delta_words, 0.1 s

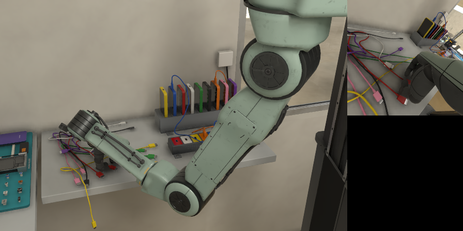R -214 759 1074, -10 99 7, 58 0 81, 4, tips 22 39 128, 24 73 130, 8 52 87, -13 49 76. Camera 1612, 0 47 88, 100 1 0

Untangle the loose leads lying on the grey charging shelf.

R left 1 up 6 away 2 ccw 1 open 4t500497501i500503501m500500502r500500503
